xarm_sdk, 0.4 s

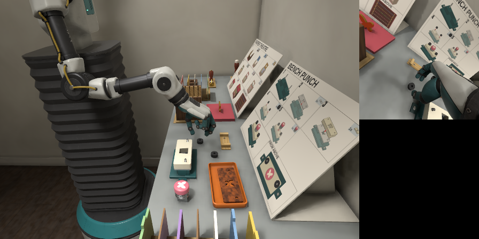R 482 -330 52, 0 0 -100, 100 -9 0, 34, tips 15 22 125, 24 71 125, 6 71 125, -10 40 66, -21 39 60. Base. Camera 439 -999 460, -3 88 -47, 100 0 -7
arm.set_servo_cartesian([481.9, -329.8, 51.5, -180.0, 0.2, 85.0])
arm.set_gripper_position(303)
arm.move_thumb(15.2, 22.2, 124.6)
arm.move_index(23.6, 71.5, 125.0)
arm.move_middle(6.2, 71.2, 125.4)
arm.move_ring(-10.0, 40.1, 66.4)
arm.move_little(-21.4, 39.0, 60.1)
base.move(0.0, 0.0, 0.0)

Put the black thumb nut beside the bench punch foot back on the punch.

arm.set_servo_cartesian([481.7, -329.7, 23.5, -179.9, 0.2, 85.0])
arm.set_gripper_position(306)
arm.move_thumb(15.3, 21.8, 124.7)
arm.move_index(23.5, 71.6, 125.0)
arm.move_middle(6.1, 71.5, 125.5)
arm.move_little(-21.3, 39.1, 59.8)
base.move(-0.1, -0.1, 0.0)
